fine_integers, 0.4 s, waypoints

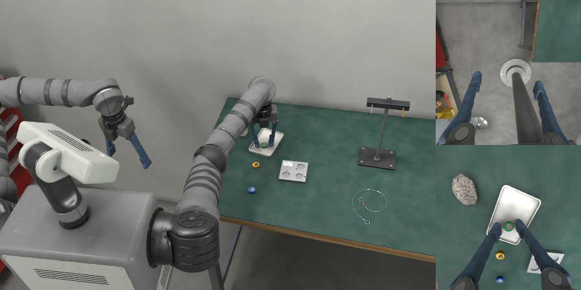R 696 -317 25, 1 1 -100, 21 -98 -1, 34. L 410 70 218, 0 0 -100, -30 -95 0, 124. Camera -468 -476 1180, 69 20 -70, 17 -98 -11
69611,-31732,2478,-31184,-3297,-93,3384,41002,7023,21777,-31048,4755,21,12400

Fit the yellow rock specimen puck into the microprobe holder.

69603,-31739,3501,-31181,-3302,-90,3384,41000,7027,21779,-31048,4754,20,12400
